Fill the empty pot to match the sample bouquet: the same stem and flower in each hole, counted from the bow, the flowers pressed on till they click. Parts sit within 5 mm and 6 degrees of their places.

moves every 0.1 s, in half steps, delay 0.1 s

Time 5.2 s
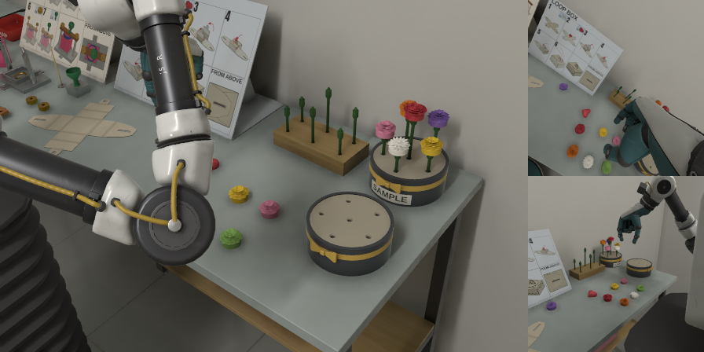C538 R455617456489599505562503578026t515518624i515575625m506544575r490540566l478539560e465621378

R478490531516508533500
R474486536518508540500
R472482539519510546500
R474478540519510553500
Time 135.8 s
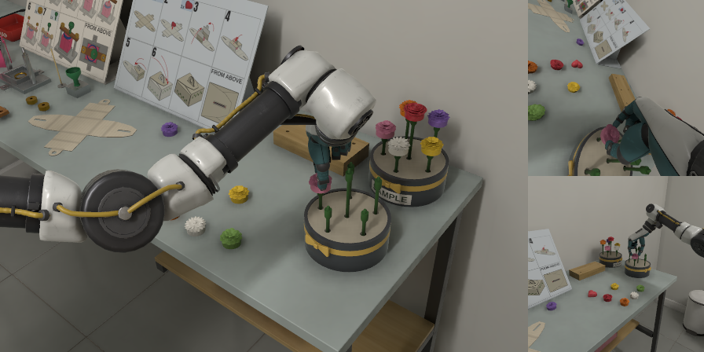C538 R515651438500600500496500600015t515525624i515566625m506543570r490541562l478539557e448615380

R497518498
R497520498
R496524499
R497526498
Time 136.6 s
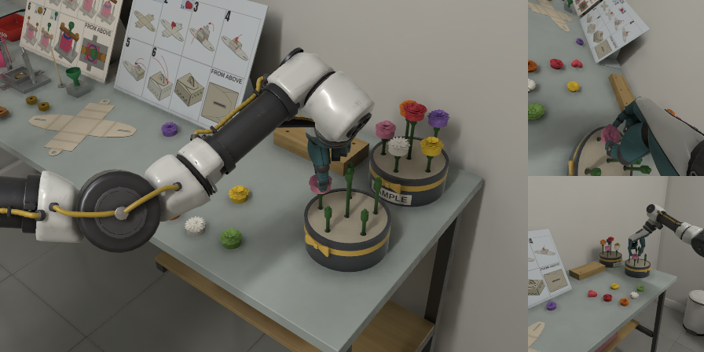C538 R515652438501600501496499600015t514524624i515566625m506543570r490541562l478539557e448615380

R499502502
hold
hold
hold
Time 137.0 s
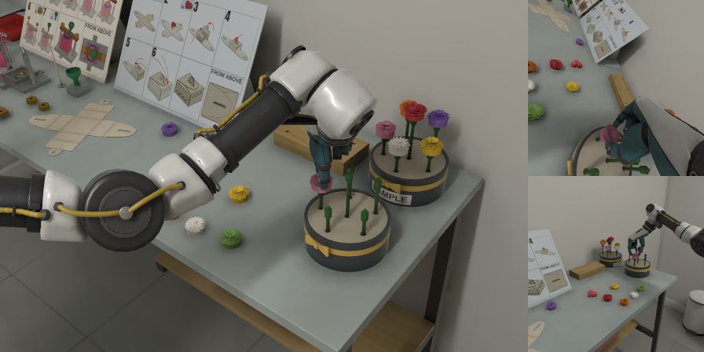C538 R516651439500600500496500600014t515525624i515565625m506543570r490541562l478539557e448615380

R492502497t501505499i501495499
R494496498t500501500i500499500
R495474497t500498500i500502500
R493454500t500496500i500504500
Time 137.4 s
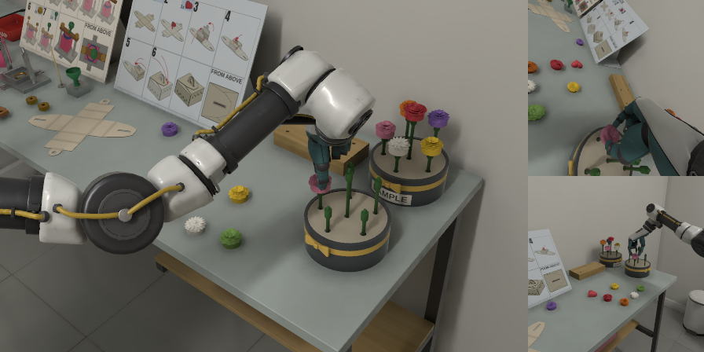C538 R515651438500600500496500600015t515525624i515566625m506543570r490541562l478539557e448615380

R473452503498508499500t500492500i500510500m500500501r500500501
R450470508498514499500t500489500i499514500m500500502r500500502l500500502
R432490513500518500500m500500502
R418508518502520501500i500506500m500500503r500500502
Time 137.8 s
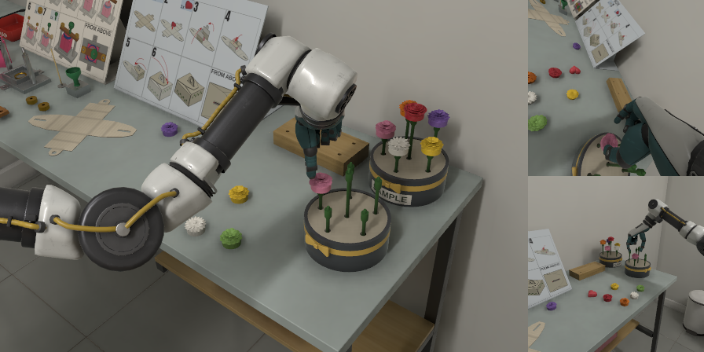C538 R509644440501600499502501600030t515515624i515578625m506543571r490541564l478539558e449617373

R409524521502524501500l501500501
R399534524502526501500t500499501r500499501
R395534526502530501500r500499501
R395534526502530501500i500501500l500500501
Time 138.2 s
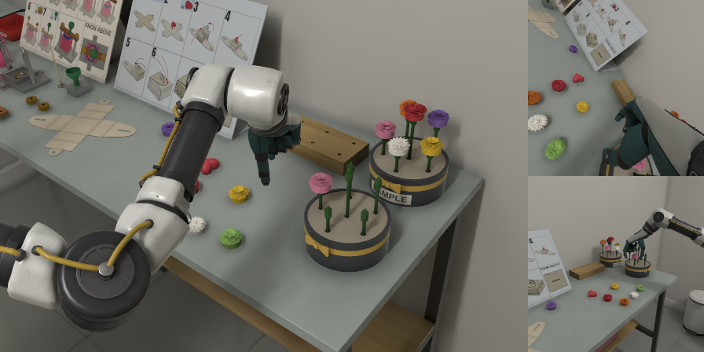C538 R491650444501600500519500598036t514512624i515581625m506543574r490540565l479539559e447620356

R395536526499530502500
R397536527499530502500
R400534527500532500500
R401534525500530500500
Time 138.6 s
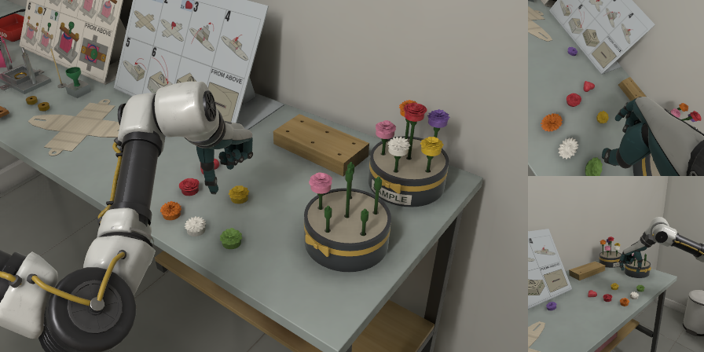C538 R471657449500600499539500592036t514512625i515582625m506543574r490540566l479539560e440633354

R402534524500528500500
R409532524500524500500
R419530521500520500500
R442528513498514499500
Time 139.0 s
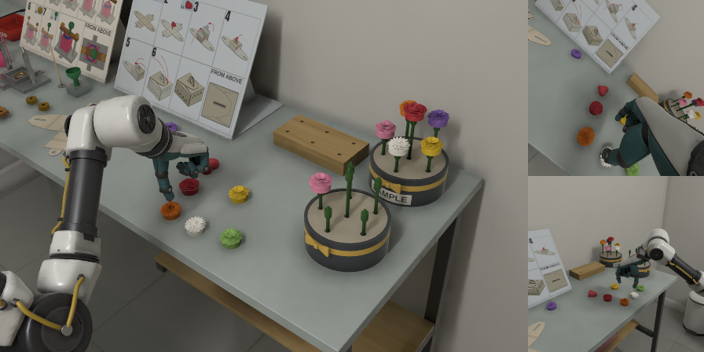C538 R452664454500600500556500583036t514512625i515582625m506543574r490540566l479539560e417656368

R465528507498508499500
R486518502
R496506499
R498498499500500500500
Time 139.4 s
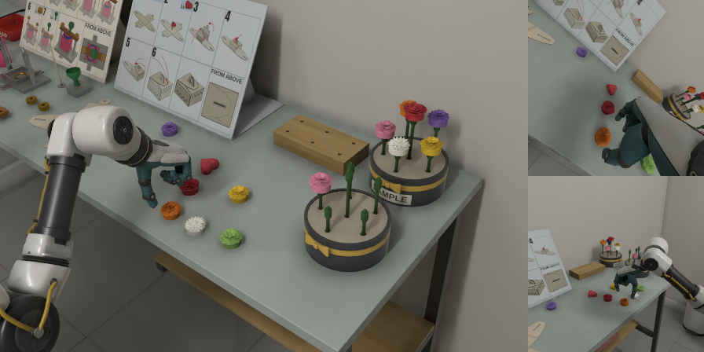C538 R445669455500600500560500580036t514512625i515582625m506543574r490540566l479539560e402663375

hold
hold
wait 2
R502498501
hold
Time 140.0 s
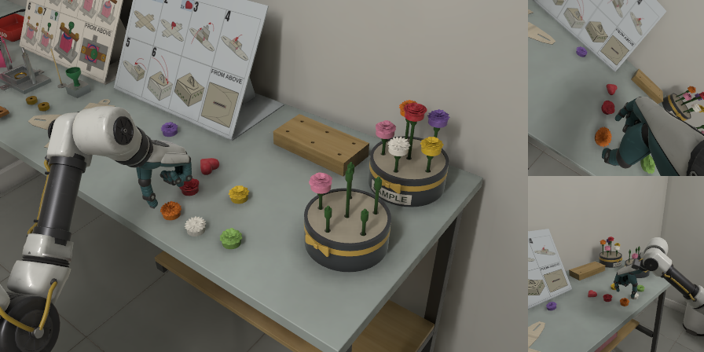C538 R445669455500600500560500580036t514512625i515582625m506543574r490540566l479539560e402663375

hold
hold
R498518499t501504500i500495501
R497540498
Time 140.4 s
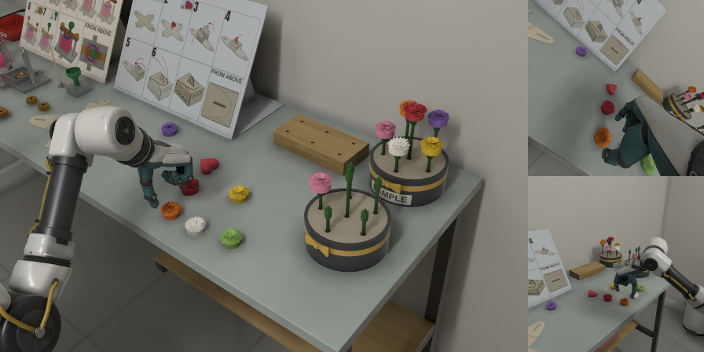C538 R446670456500600500560500580036t514512625i515582625m506543574r490540566l479539560e402663375

R497546498t500504500i500495500
R497536500t500504500i500494500
R497522500t500504500i500493500
R497510500t500504500i500494500
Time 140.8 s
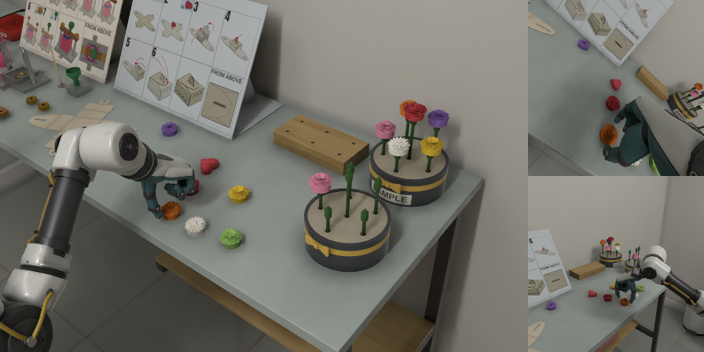C538 R446678455500600500560500580028t515516625i515576626m506543574r490540566l479539560e399665372

Rt500505500i500493500
Rt500501499i500497499
Rt500505499i500494499r500500499l500500499
Rt500510498i501490497m500500497r500500497l500500497
Rt501513498i502488497l501500497
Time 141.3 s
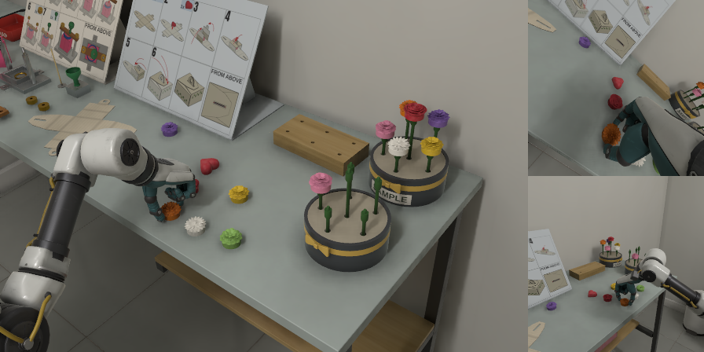C538 R446680456500600500560500580023t515519624i515570626m506543574r490540566l479539560e399665372

Rt501512498m500500497r500500497
Rt501513498m500500497r500500497l501501498
R498482499m500500497l501500498
R500456500m500500497r500500497l500500498
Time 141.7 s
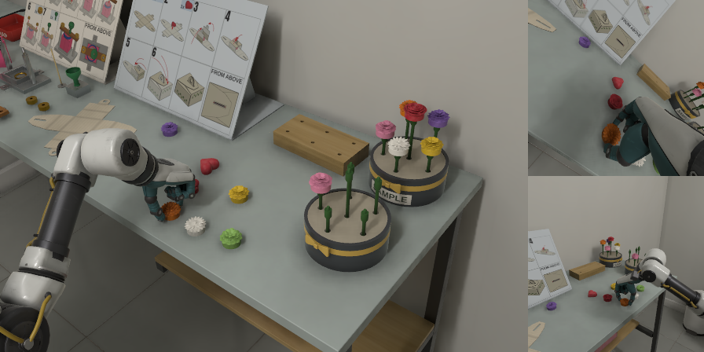C538 R446680456500600500560500580022t515520624i516569625m506543570r490540562l479540556e399665372

R521436505m500500497l500500498
R554434514m500500497r500501497l500500498
R586440517
R603450514t502512498m500501497l500501498
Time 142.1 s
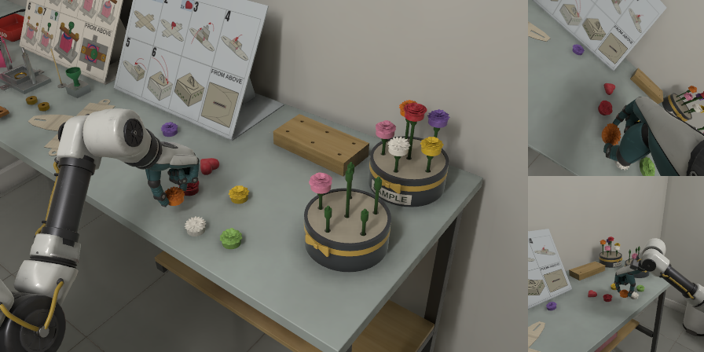C538 R451670457500600500560500580022t515520624i516569625m506543566r490540559l479540553e407661375

R609456506
R608458501r499501499
R606456497
R606456492i501489498m500501499r500501499l500501499
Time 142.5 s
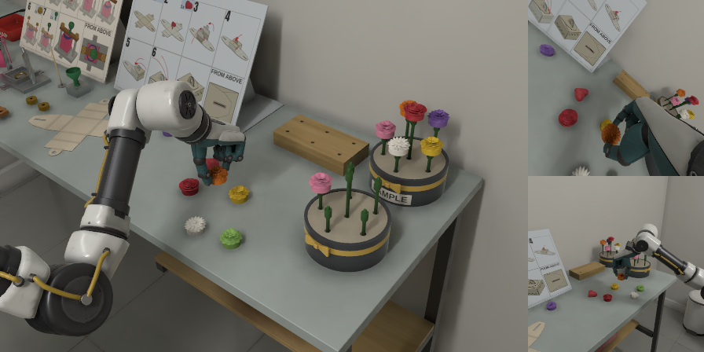C538 R473661459500600499560501580022t516520624i516569625m506544563r490541557l478541552e425649376

R607456488
R605458484
R604458481r499502499
R603456476
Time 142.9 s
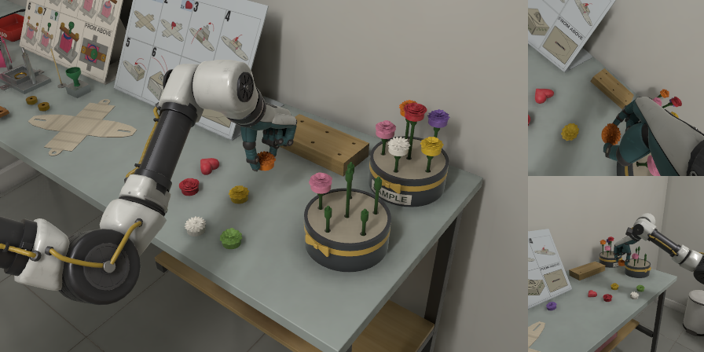C538 R495653457499600499560501580023t516520624i515569626m506545562r490542556l478542551e436637380

R603456473
R603456470
R596460465
R584464462
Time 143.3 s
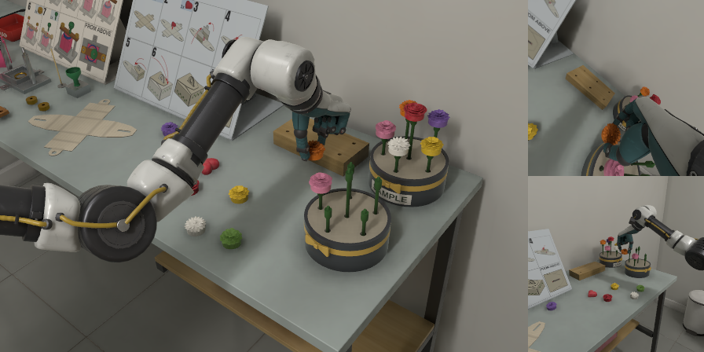C538 R517645452499600500560501580023t516520624i515569626m506545562r490543556l478542551e443623388

R566474463500502497500
R544492473
R524506483
R509506491
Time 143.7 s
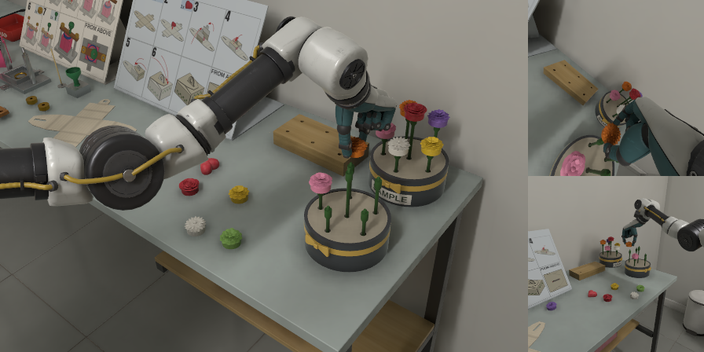C538 R532641445499600500561500579023t516520624i515569626m506545562r489543556l478542551e447608395

hold
hold
hold
hold
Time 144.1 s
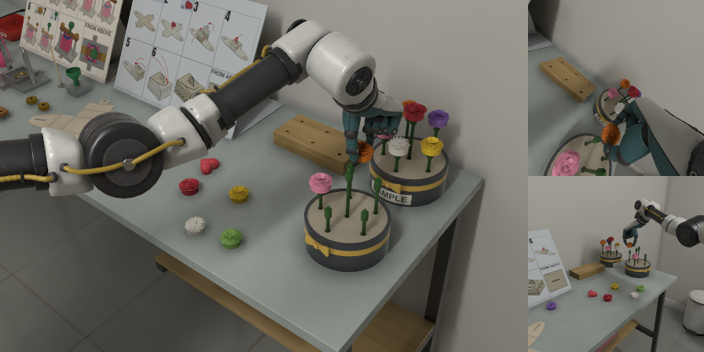C538 R534642445500600500561500579023t516520624i515569626m506545562r489543556l478542551e447606396

R492494497
R491494496
R491494496
hold
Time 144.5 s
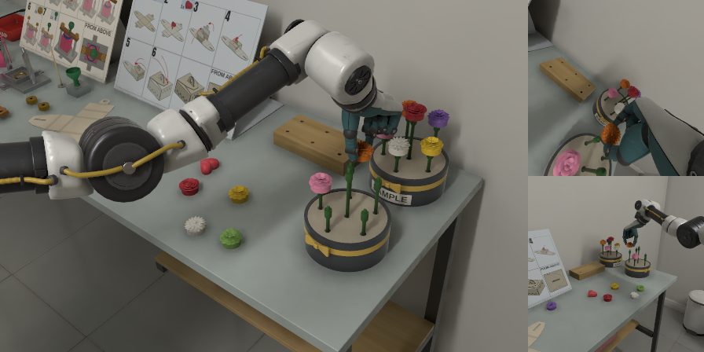C538 R534642444500600500561500579023t516520624i515569626m506545562r489543556l478542551e447607395

hold
hold
R491496499
R487500498
R485502497
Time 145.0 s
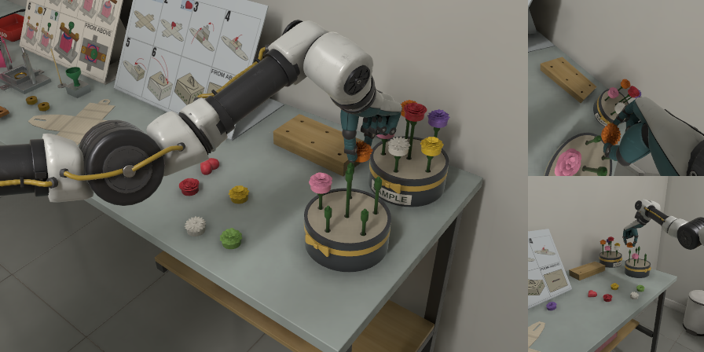C538 R533642444500600500561500579023t516520624i515569626m506545562r489543556l478542551e447608395

R485502497
R485502497
R485502497t500512498i501488497
R485502497
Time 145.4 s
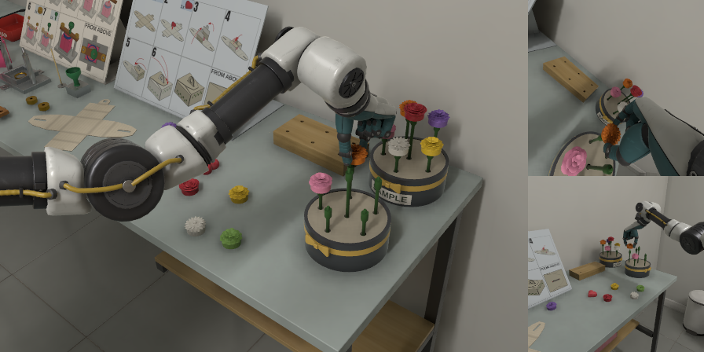C538 R531644444500600500561500579023t516520624i515569626m506545562r489543556l478542551e446612392

R490502497
R492502497
R496502499
R496500499
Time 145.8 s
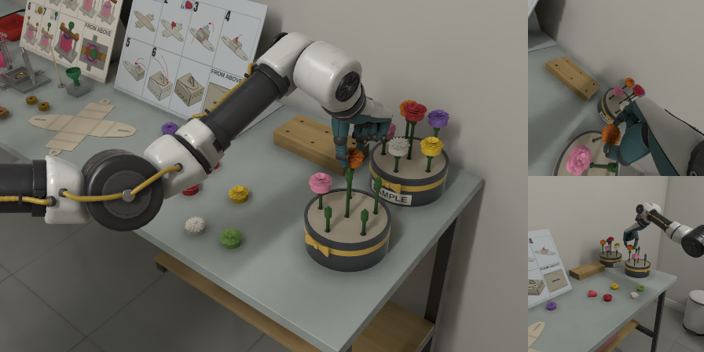C538 R530645444500600500561500579023t515520624i515569625m506545562r489543556l478542551e446615390

R496500499
R495500497
R495504497
R497506498
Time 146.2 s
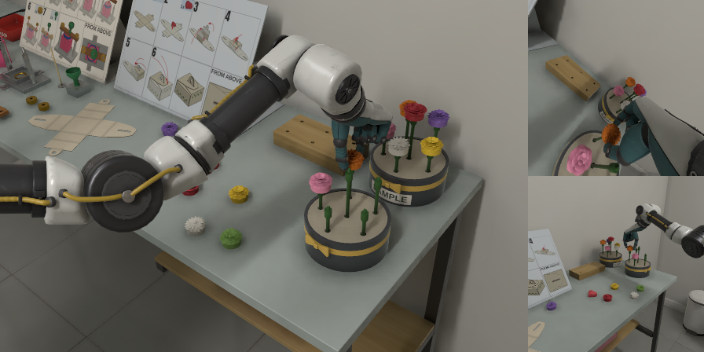C538 R530646444500600500561500579023t515520624i515569625m506545562r489543556l478542551e446615390

R496508499
R496496499
hold
hold
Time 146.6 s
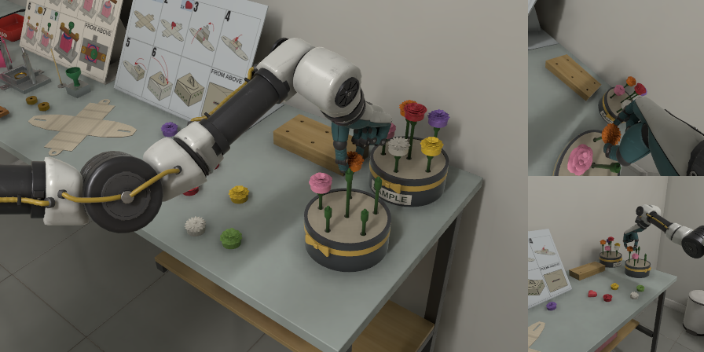C538 R530647444500600500561500579023t515520624i515569625m506545562r489543556l478542551e446615390

hold
hold
hold
R495494497t500511498i502490498
R495492497t500505499i501495499
